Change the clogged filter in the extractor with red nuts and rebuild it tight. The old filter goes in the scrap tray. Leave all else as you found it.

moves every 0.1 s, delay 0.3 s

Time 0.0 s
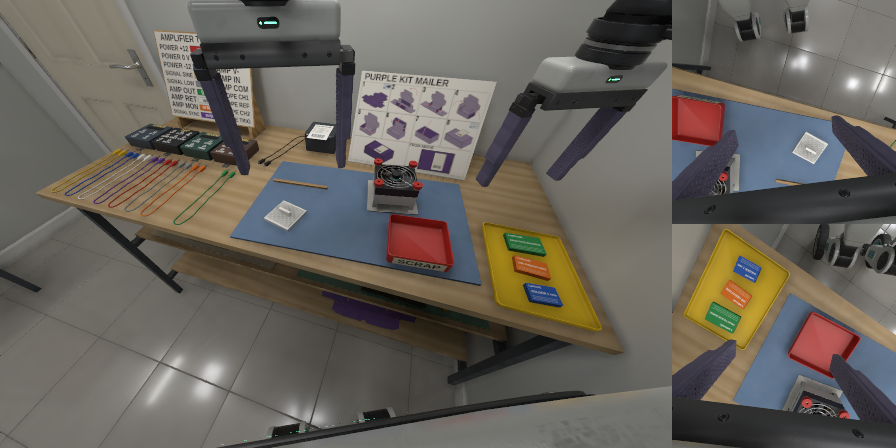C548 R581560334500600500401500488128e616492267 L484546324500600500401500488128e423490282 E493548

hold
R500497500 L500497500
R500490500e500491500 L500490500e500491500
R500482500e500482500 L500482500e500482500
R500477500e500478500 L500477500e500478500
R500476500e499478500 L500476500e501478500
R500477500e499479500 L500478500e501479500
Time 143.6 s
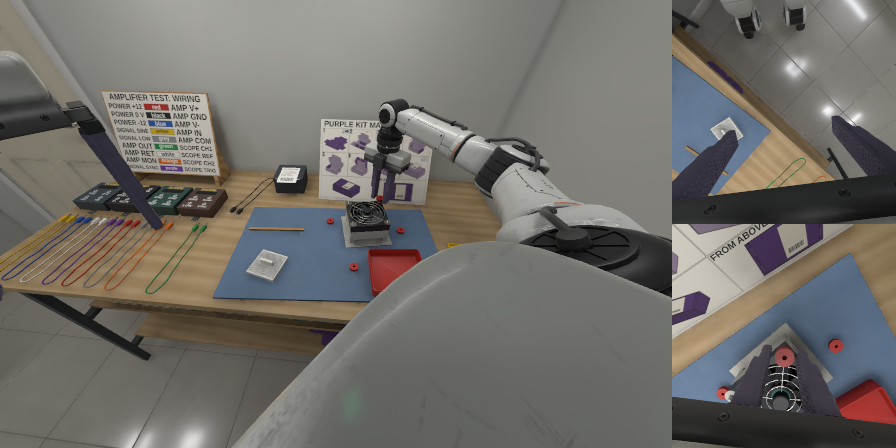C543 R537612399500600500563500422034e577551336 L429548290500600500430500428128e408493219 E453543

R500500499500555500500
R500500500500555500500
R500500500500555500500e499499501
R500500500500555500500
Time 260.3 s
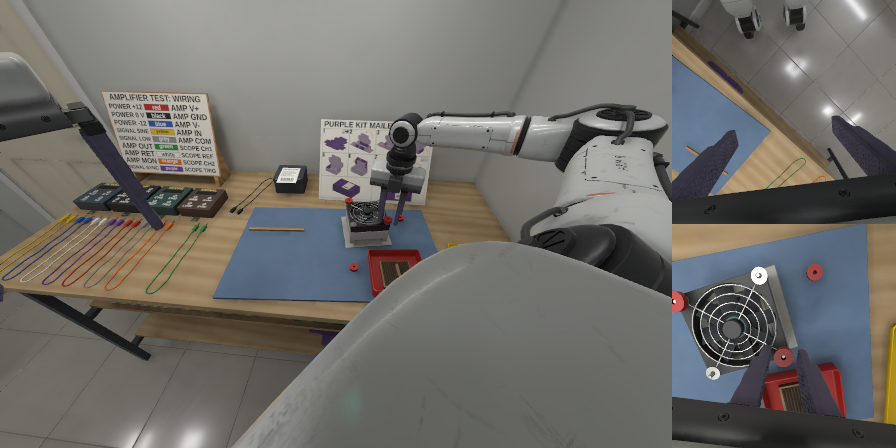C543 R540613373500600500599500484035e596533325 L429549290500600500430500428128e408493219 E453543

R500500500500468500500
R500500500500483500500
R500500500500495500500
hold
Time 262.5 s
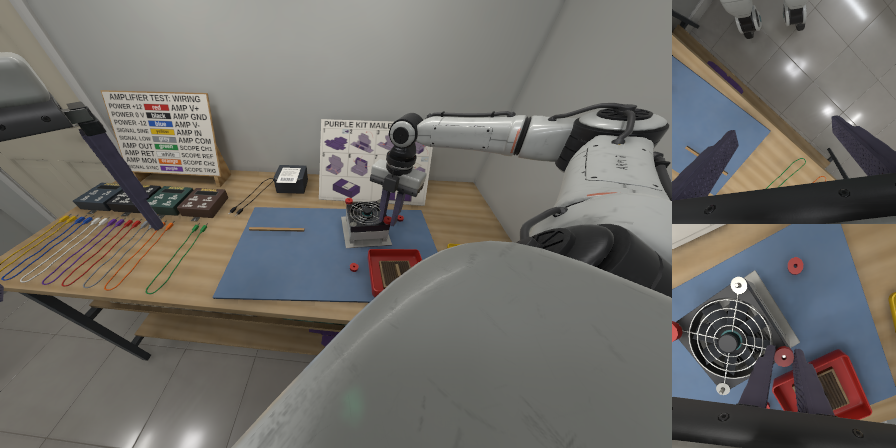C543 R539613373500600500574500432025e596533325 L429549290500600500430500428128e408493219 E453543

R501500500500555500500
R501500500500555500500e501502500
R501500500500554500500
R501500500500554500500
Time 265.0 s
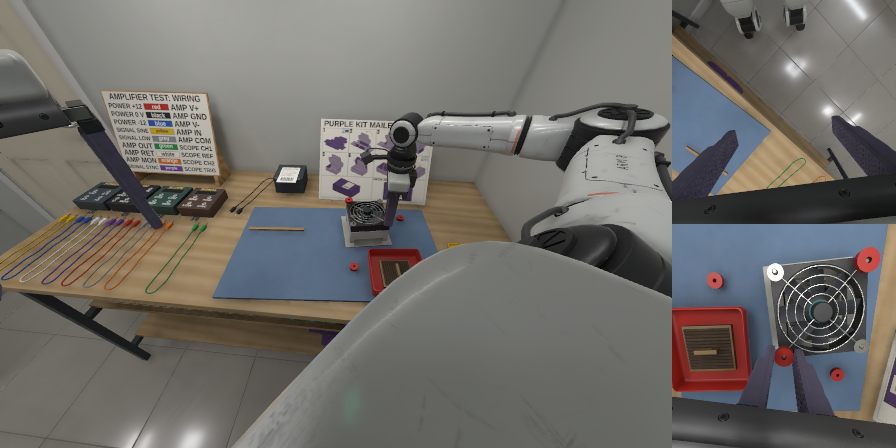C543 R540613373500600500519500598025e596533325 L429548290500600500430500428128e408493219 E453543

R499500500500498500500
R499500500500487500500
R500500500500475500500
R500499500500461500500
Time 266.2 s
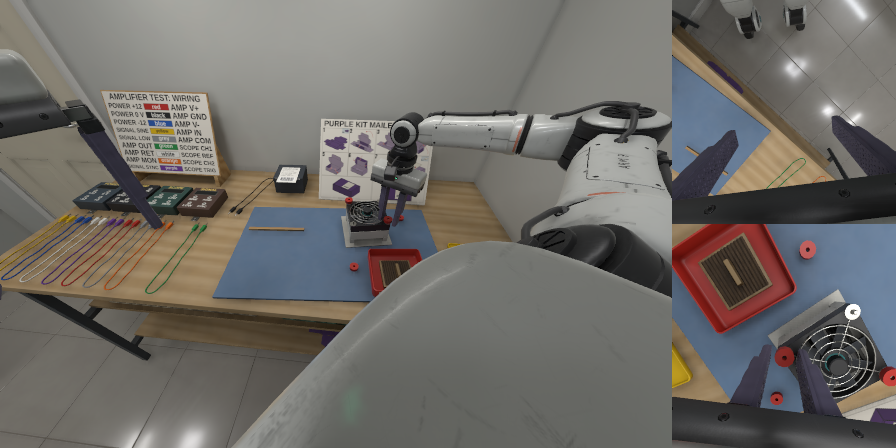C543 R540613373500600500415500553035e596533325 L429548290500600500430500428128e408493219 E453543

R500500500500445500500
R500500500500445500500
R500500500500445500500
R500500500500445500500
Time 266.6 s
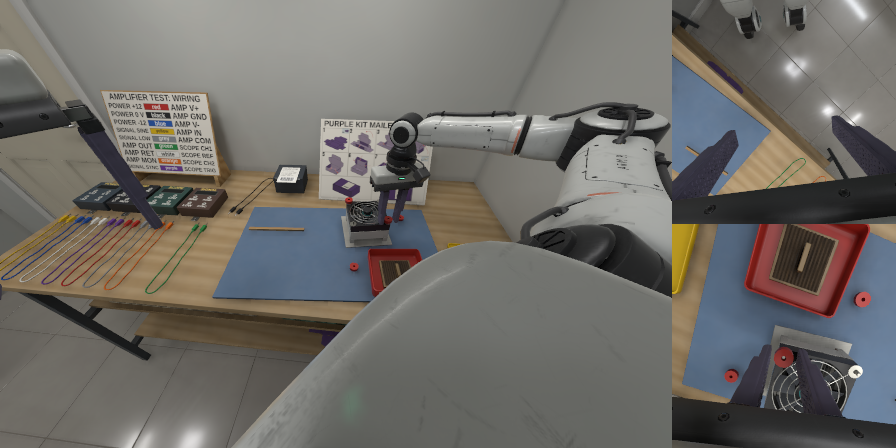C543 R539613373500600500404500474035e596533325 L429548290500600500430500428128e408493219 E453543

R500500500500446500500
R500500500500446500500
R500500500500445500500
R500500500500445500500
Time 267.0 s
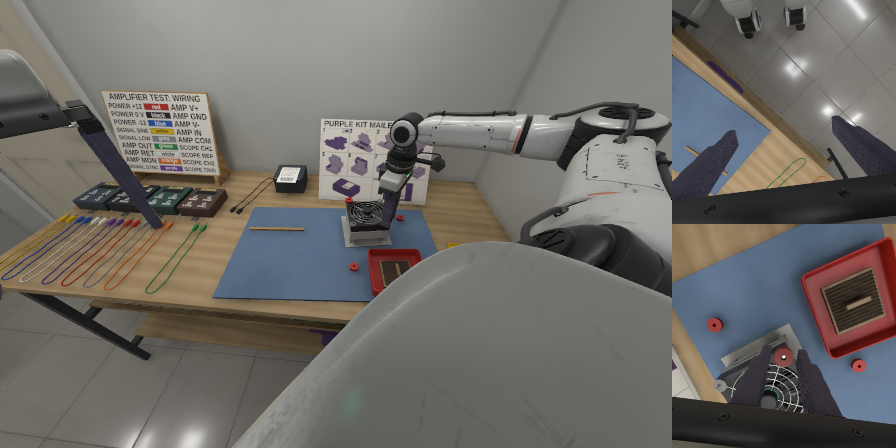C543 R539613373500600500455500411035e596533325 L429548290500600500430500428128e408493219 E453543

R500500500500445500500
R500500500501445500500
R500500500501445500500
R500500500500445500500
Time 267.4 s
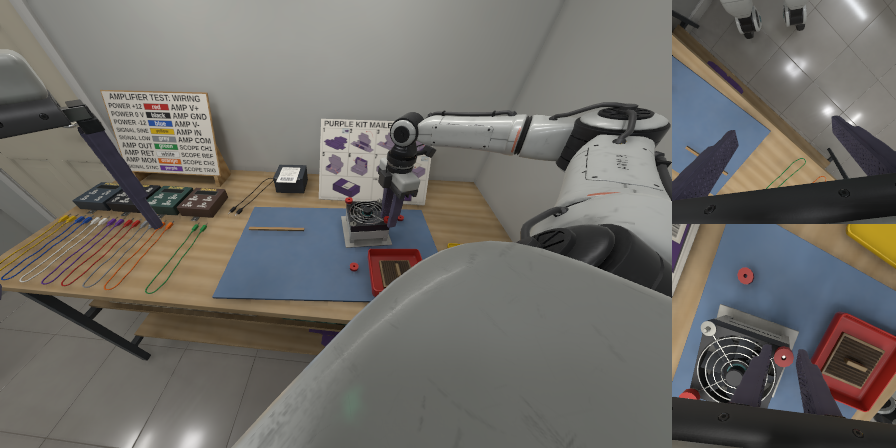C543 R539613373500600500536500407035e596533325 L429548290500600500430500428128e408493219 E453543

R500500500500446500500
R500500500500446500500
R500500500500447500500
R500500500500456500500
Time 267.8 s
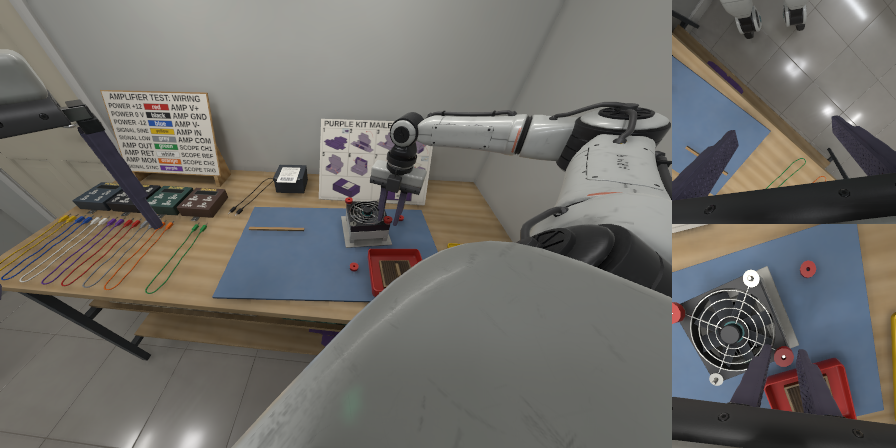C543 R539613373500600500593500464035e596533325 L429548290500600500430500428128e408493219 E453543

R500500500500468500500
R500500500500482500500
hold
hold
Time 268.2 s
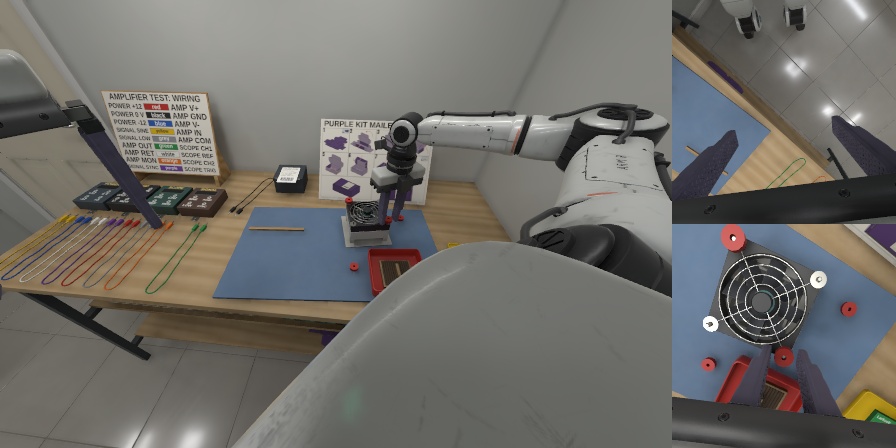C543 R539612373500600500592500538035e596533325 L429548290500600500430500428128e408493219 E453543

R500500500500501500465
hold
hold
hold
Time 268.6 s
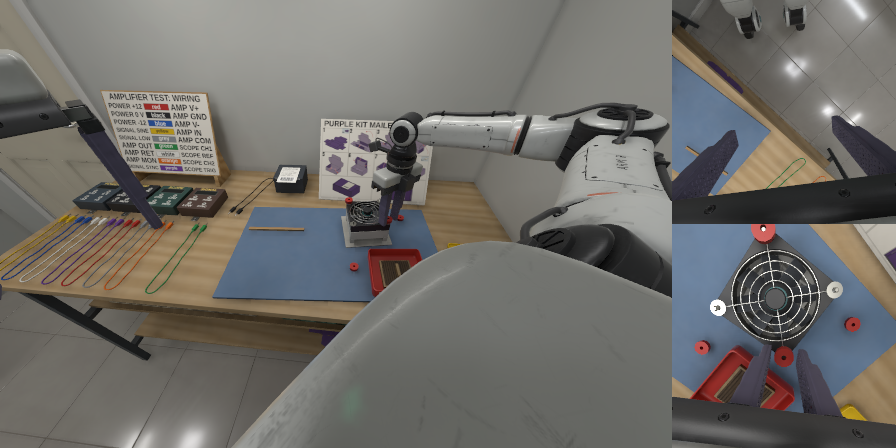C543 R539612373500600500585500553035e596533325 L429548290500600500430500428128e408493219 E453543

hold
hold
R500500500500502500500
R500500500500513500500
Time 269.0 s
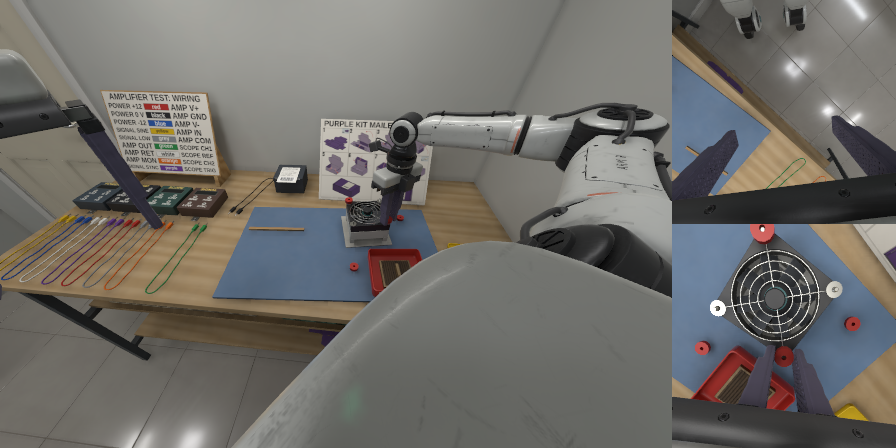C543 R539612373500600500585500552025e596533325 L429548290500600500430500428128e408493219 E453543

R500500500500526500500
R500500500500540500500
R500500500500550500500
R500500500500554500500
R500500500500555500500
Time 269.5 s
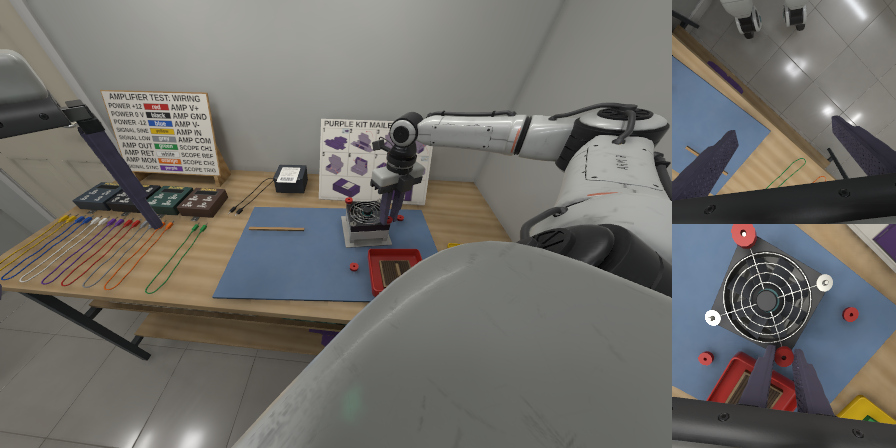C543 R539612373500600500594500534025e596533325 L429548290500600500430500428128e408493219 E453543

R500500500500555500500
R500500500500554500500
R500500500500554500500
R500500500500555500500
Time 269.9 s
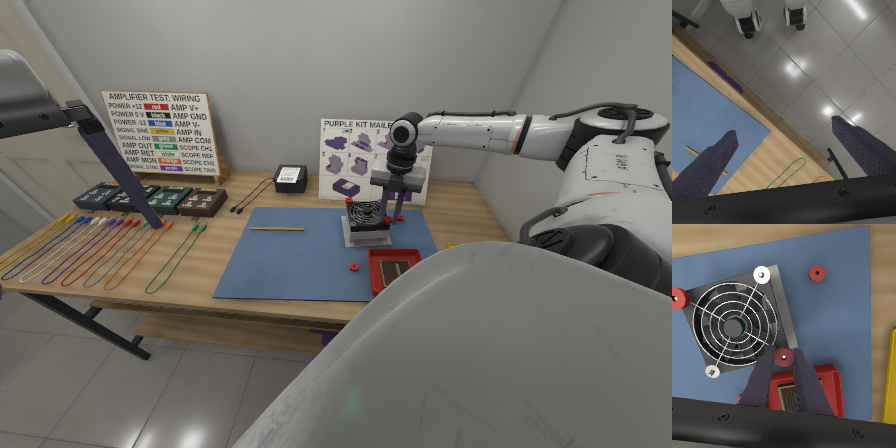C543 R539612373500600500585500448025e596533325 L429548290500600500430500428128e408493219 E453543

R500500500500555500500
R500500500500555500500
R500500500500555500500
R500500500500555500500
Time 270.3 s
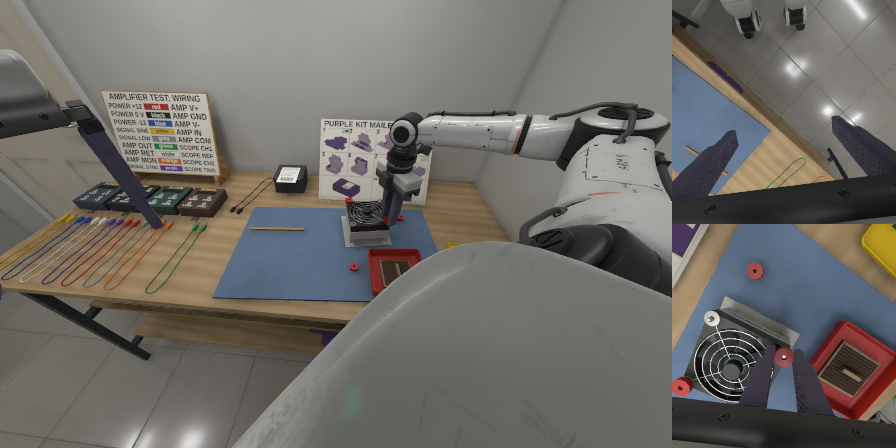C543 R539613373500600500529500404025e596533325 L429548290500600500430500428128e408493219 E453543

R500500500500555500500
R500500500500555500500
R500500500500555500500
R500500500500555500500
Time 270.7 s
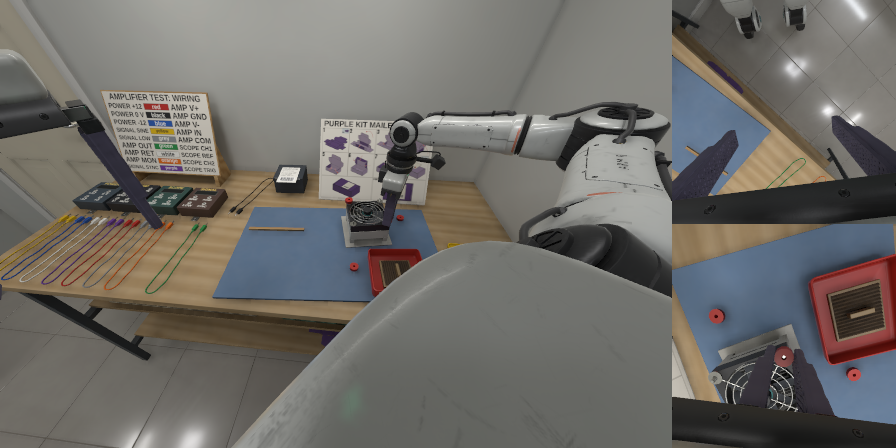C543 R539613373500600500448500414025e596533325 L429548290500600500430500428128e408493219 E453543

R500500500500555500500
R500500500500555500500
R500500500500555500500
R500501500500556500500
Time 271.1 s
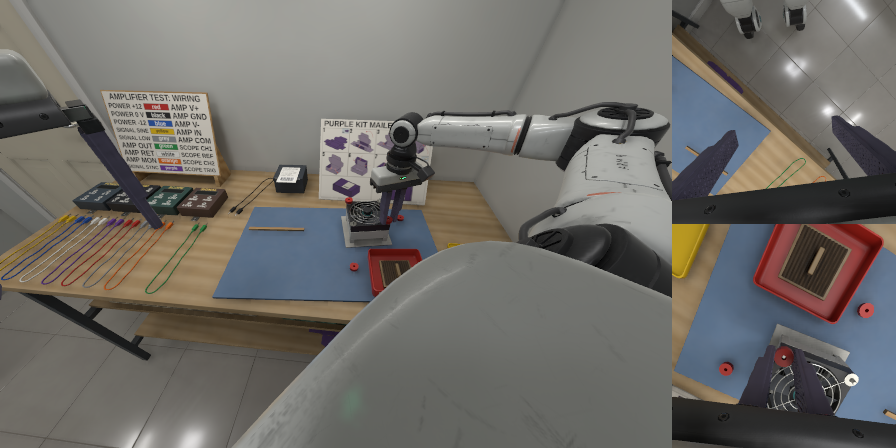C543 R539613373500600500400500491025e596533325 L429548290500600500430500428128e408493219 E453543

R500501500500556500500
R500501500500555500500
R500501500500547500500
R500501500500537500500
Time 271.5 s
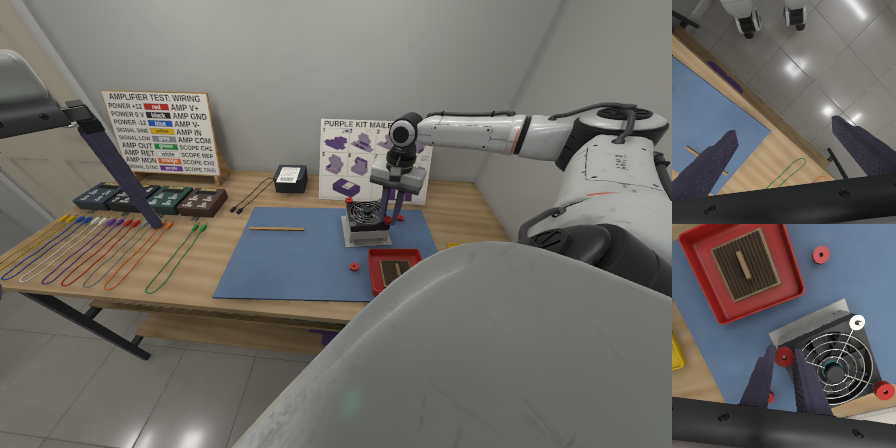C543 R539613373500600500419500558023e596533325 L429548290500600500430500428128e408493219 E453543

R500500500500522500500
hold
hold
R501500500500511500500
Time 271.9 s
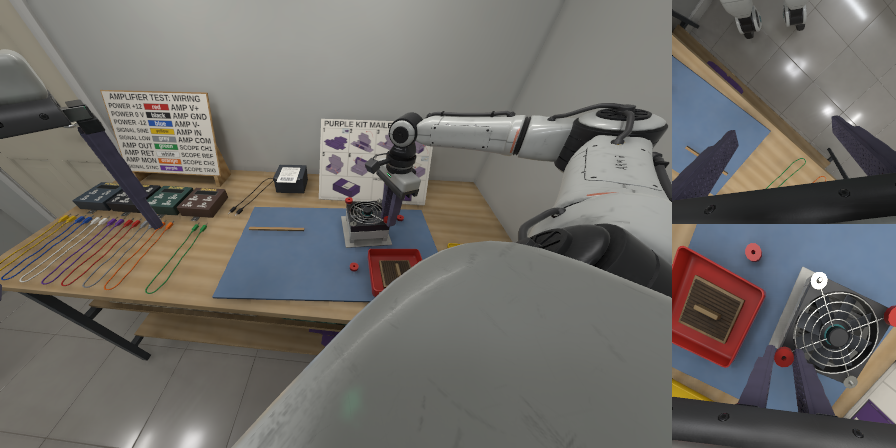C543 R539613373500600500473500596025e596533325 L429548290500600500430500428128e408493219 E453543

R501500500500522500500
R500500500500526500500
R500500500500524500500
R500500500500514500500
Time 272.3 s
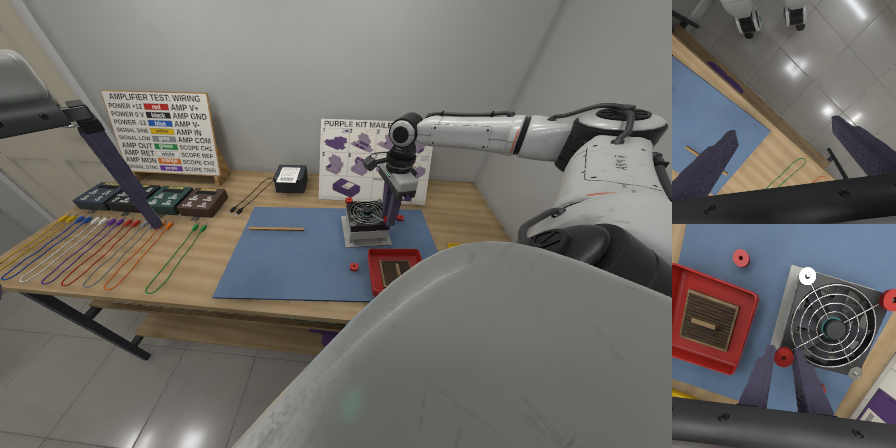C543 R539613373500600500485500599025e596533325 L429548290500600500430500428128e408493219 E453543

R500500500500506500500
hold
hold
R500500500500503500521
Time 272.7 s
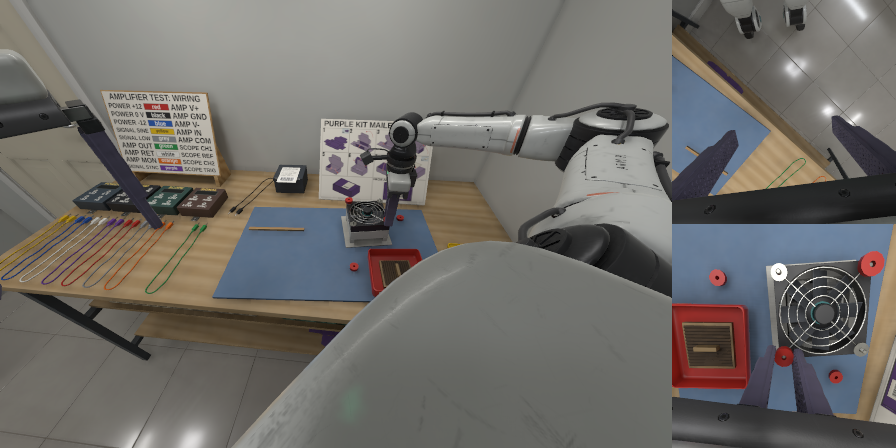C543 R540613373500600500515500599024e596533325 L429548290500600500430500428128e408493219 E453543

hold
hold
hold
hold
hold
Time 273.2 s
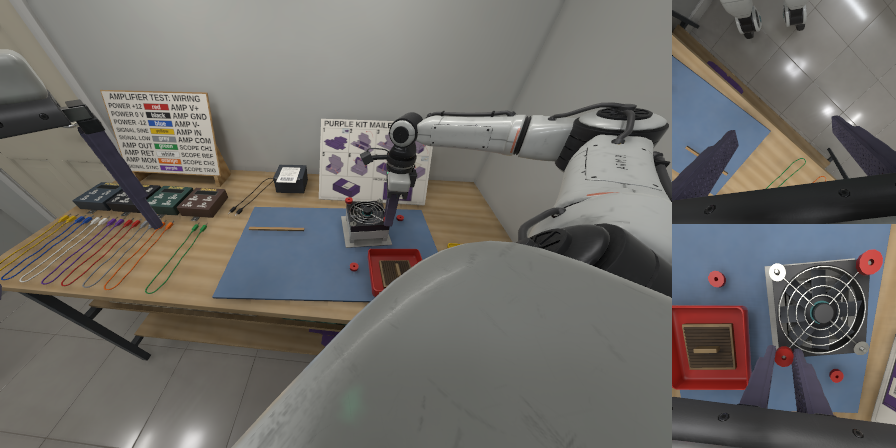C543 R540613373500600500516500599023e596533325 L429548290500600500430500428128e408493219 E453543

R500497500500491500500
R500491500500474500500
R496485496500463500500
R490480490500460500500
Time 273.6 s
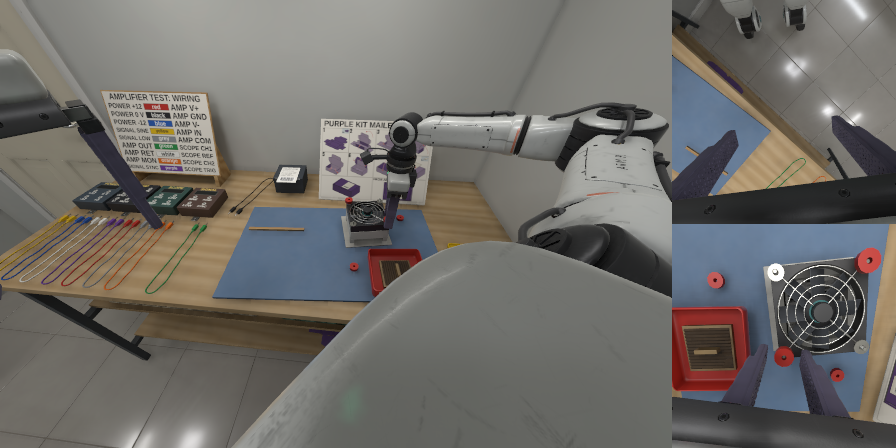C543 R540613373500600500518500598044e596533325 L429548290500600500430500428128e408493219 E453543

R483483482500459500500
R476492473500459500500
R471499468500460500500
R469501467499460500500
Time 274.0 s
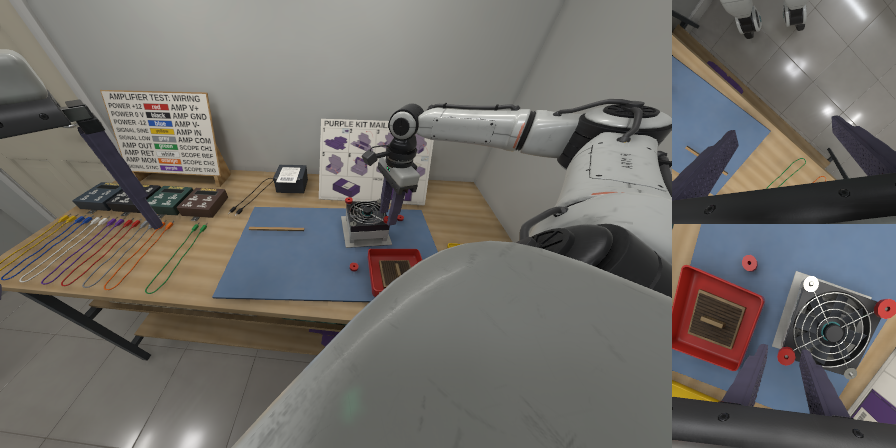C543 R537607371500600500470500595044e596532325 L429548290500600500430500428128e408493219 E453543

R469502468499460500500
R470505468500460500500
R474513473500460500500
R482527480499460500500
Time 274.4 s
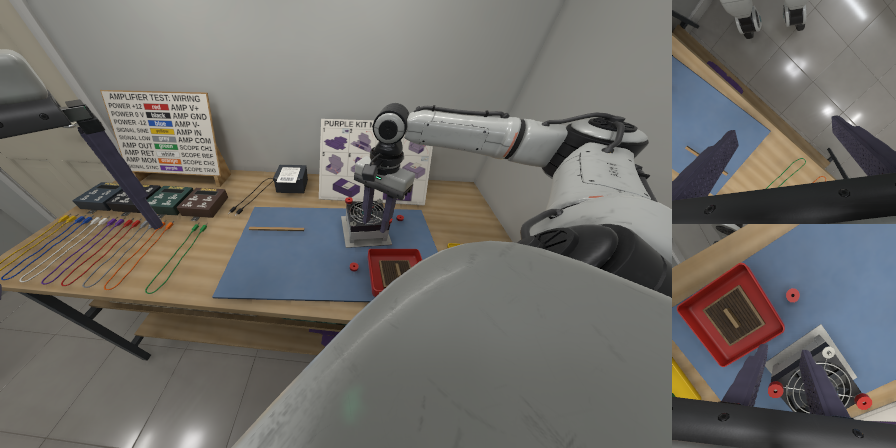C543 R525605358500600500419500559044e593539327 L429548290500600500430500428128e408493219 E453543

R490536489499459500500
R496538496500459500500
R499534499500460501500
R500529500500460501500
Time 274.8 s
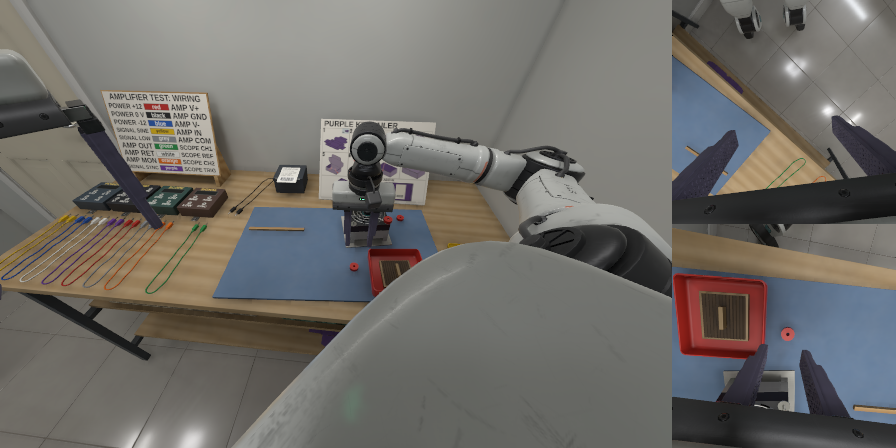C543 R514611347500600500400500502044e587552330 L429548290500600500430500428128e408493219 E453543

R501519500500469500500
R500508500500485500500
hold
hold
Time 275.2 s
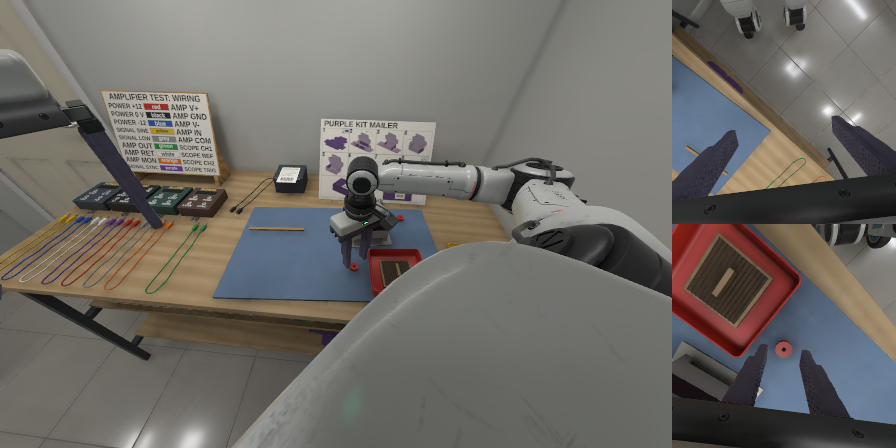C543 R513626346500600500418500443044e586556329 L429548290500600500430500428128e408493219 E453543

R501500500
hold
hold
R499505500
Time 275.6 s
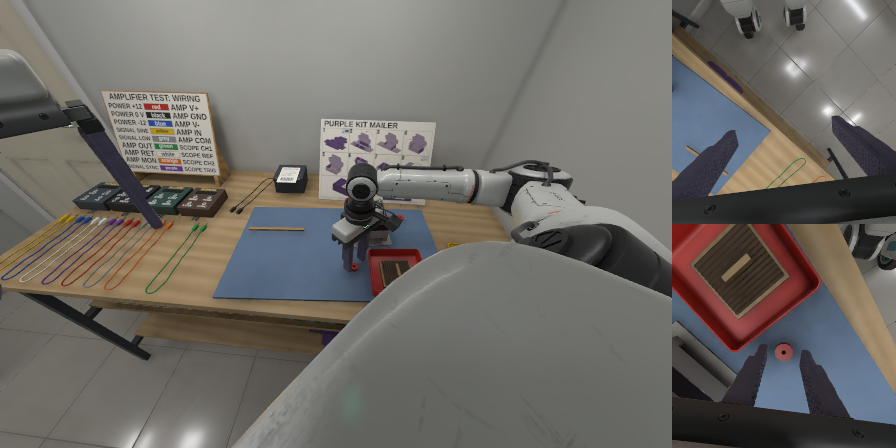C543 R513628346500600500426500433044e586556329 L429548290500600500430500428128e408493219 E453543

R499511500
R500512500
R500510500
hold
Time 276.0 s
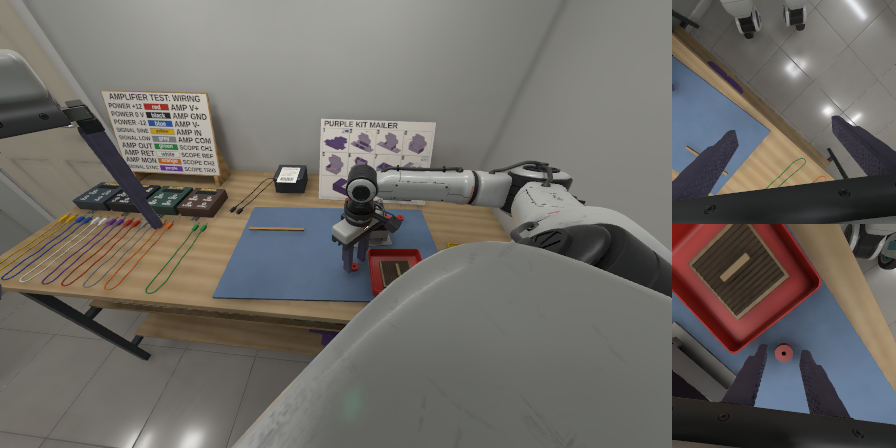C543 R513630346500600500426500433044e586557329 L429548290500600500430500428128e408493219 E453543

hold
R500500500
R500500500500500500460
R500500500500500500460
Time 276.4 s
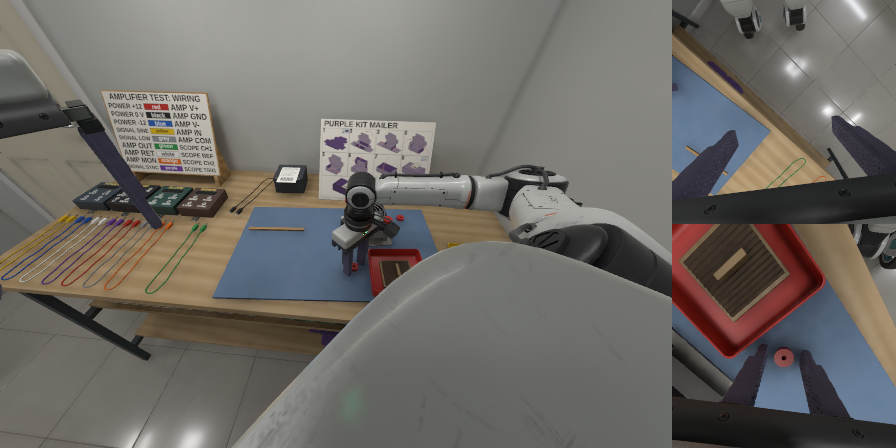C543 R513633346500600500426500433044e586558329 L429548290500600500430500428128e408493219 E453543

R500500500500500500460
hold
R500500500500500500470
hold
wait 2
